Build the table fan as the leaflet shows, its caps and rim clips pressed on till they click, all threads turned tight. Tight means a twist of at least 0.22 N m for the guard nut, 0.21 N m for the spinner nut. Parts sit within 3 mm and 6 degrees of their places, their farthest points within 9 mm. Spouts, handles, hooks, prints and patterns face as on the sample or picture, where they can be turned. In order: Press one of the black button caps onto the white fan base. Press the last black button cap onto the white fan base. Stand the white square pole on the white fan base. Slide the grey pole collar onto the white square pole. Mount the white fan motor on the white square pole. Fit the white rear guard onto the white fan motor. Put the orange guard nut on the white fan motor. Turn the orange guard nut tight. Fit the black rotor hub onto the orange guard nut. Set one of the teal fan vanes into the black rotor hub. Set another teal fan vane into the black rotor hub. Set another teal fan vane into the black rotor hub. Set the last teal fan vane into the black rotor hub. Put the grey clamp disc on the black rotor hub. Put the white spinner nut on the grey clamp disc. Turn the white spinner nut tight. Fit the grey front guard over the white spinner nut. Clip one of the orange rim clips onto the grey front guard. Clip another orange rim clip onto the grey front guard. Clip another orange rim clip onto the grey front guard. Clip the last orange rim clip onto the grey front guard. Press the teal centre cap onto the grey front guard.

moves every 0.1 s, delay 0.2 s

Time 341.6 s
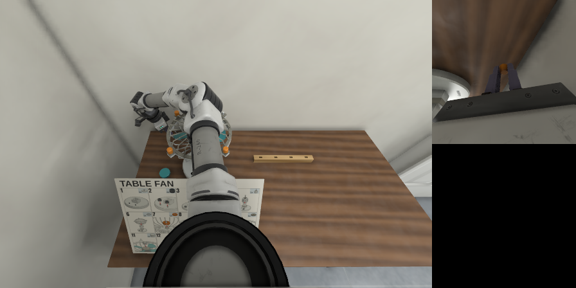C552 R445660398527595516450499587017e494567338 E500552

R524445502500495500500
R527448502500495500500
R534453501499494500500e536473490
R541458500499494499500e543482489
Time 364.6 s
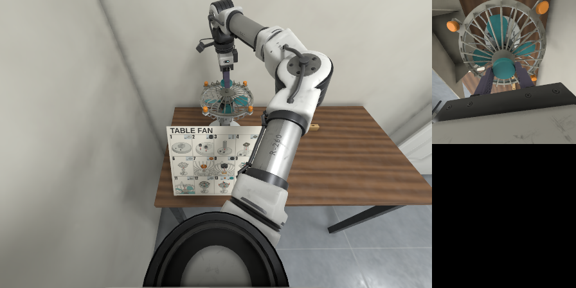C552 R513603407511599501491500600046e542548323 E500552

hold
hold
R501506499
R503511498
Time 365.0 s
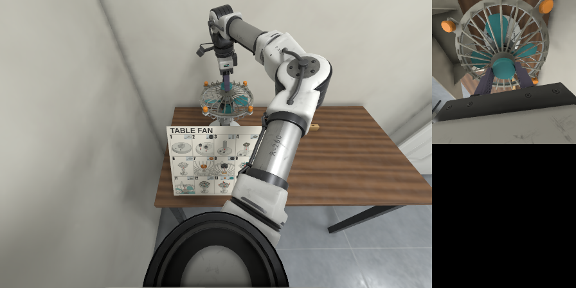C552 R513604407511599501491500600046e542548324 E500552

hold
hold
R500500500
hold
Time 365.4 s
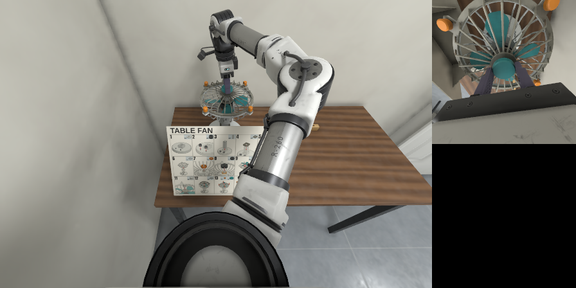C552 R514607406511599501491500600046e543549323 E500552

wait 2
R500501500
R500503500
R500505500
R500505500
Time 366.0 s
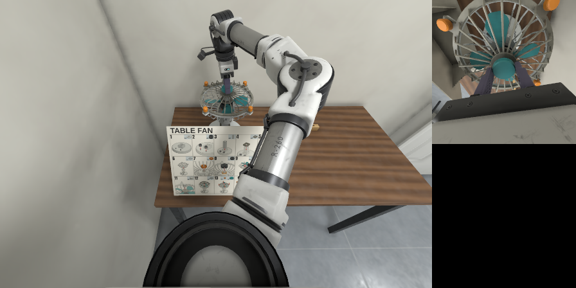C552 R514608406511599501491500600046e543550323 E500552

R500505500
R501505500
R501506500
R500508500500500500500
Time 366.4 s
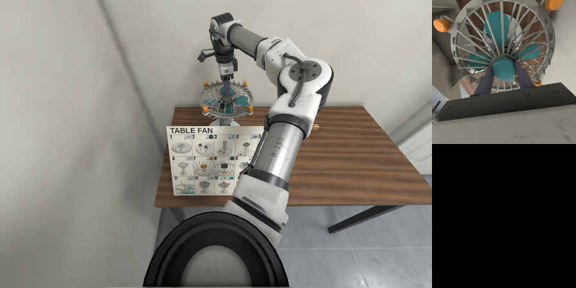C552 R514609406511599501491500600046e544550324 E500552

R500510500
R500513500
R500514500
R501517500
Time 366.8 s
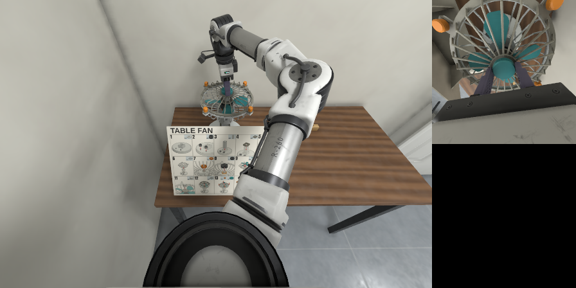C552 R514610407511599501491500600046e544551324 E500552

R501519501
R500502502500500500500
hold
R500502501
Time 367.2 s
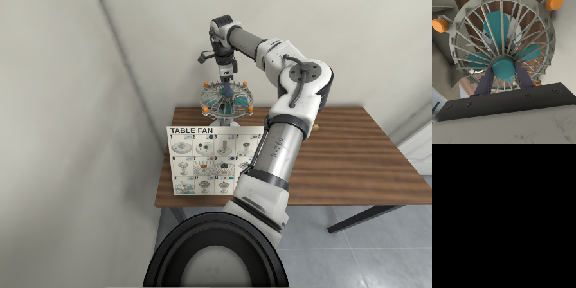C552 R514610407512599502491499600046e544551324 E500552

hold
hold
hold
R500501500
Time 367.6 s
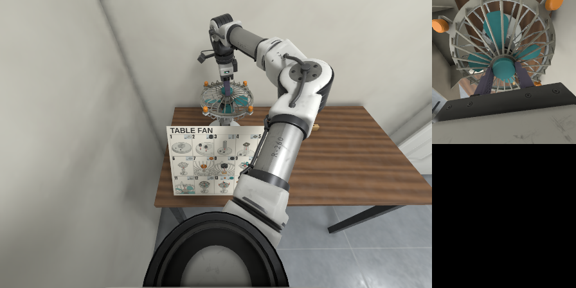C552 R514610406512599502491499600046e544550323 E500552

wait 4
R500500500
hold
hold
hold
R500501500500500500512
hold
R501502500
hold
R500497500499500501512
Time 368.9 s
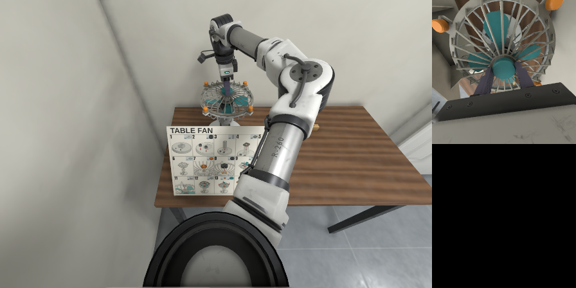C552 R514610406512599502491499600058e544550323 E500552

R499486500
R499478498500500500500
R500476492
R500479483500500501500
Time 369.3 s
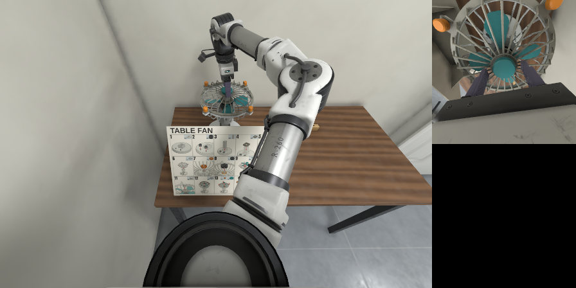C552 R514607406511599501491500600070e543549323 E500552

R498482470499500502500
R497484459499500503500e528488475
R496484452499500504500e534496472
R496484449499500504500e533497470
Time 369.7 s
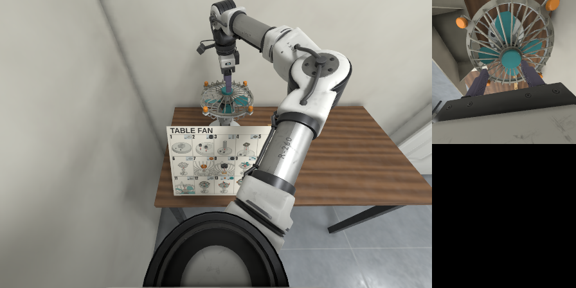C552 R513597395509600501491500600070e551543316 E500552

R496484449499500504500
R496483449499500504500
R496483450498500504500e525502473
R497486454498500503500e522508478
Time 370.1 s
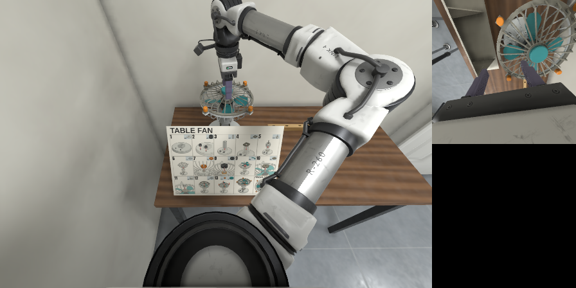C552 R511590375503600501491499600070e563540303 E500552

R498491464e516506483
R498494475499500501500e510500486
R498497487
hold
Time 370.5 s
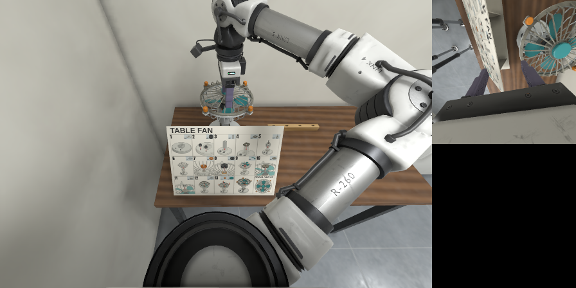C552 R510585360500600500491500600070e570542295 E500552

R500501500
hold
hold
hold
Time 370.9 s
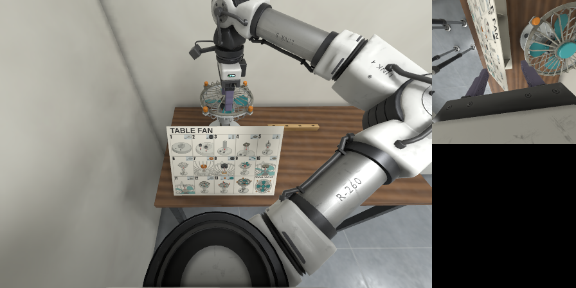C552 R510585359500600500491500600070e571542294 E500552

hold
hold
hold
hold
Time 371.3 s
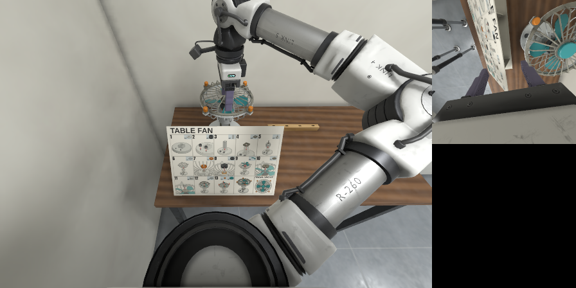C552 R510585359500600500491500600070e571542294 E500552

hold
hold
hold
hold
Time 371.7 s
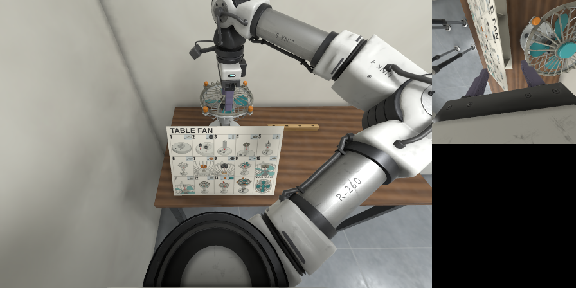C552 R510585359500600500491500600070e571542294 E500552

done
